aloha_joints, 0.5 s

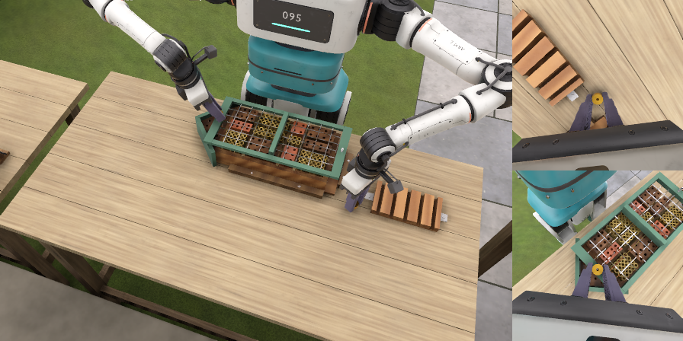R joints 102 59 -104 126 -65 74 -67, 300 -155 117, -24 31 -92, 78 62 0, 25. L joints 97 59 -111 113 87 -75 -66, 412 277 29, 0 0 -100, 87 -49 0, 25. Torso joints 390. Base. Camera 1034 201 1029, -53 -17 -83, -32 95 1
[1.689, 1.036, -1.935, 1.977, 1.520, -1.303, -1.150, 0.19, 1.789, 1.032, -1.817, 2.197, -1.143, 1.287, -1.170, 0.19, 0.390, 0.000, 0.000, 0.000]

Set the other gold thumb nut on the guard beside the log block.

[1.901, 1.072, -1.832, 2.149, 1.718, -1.510, -0.782, 0.11, 1.799, 1.031, -1.805, 2.195, -1.127, 1.301, -1.169, 0.31, 0.390, 0.000, 0.000, 0.000]
